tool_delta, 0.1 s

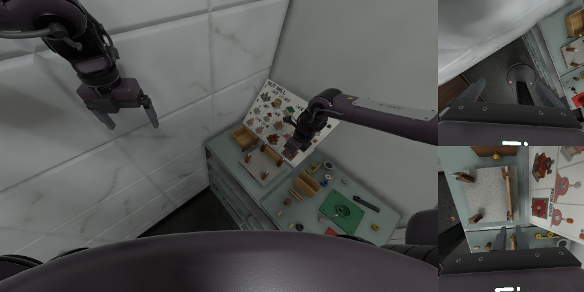R 320 582 369, 0 100 1, 79 0 61, 19. L -236 305 289, 0 100 0, 100 0 4, 110. Base. Camera 745, 0 82 58, 100 0 0

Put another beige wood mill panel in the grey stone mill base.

R450500520500499500505 L500500500 B500500500
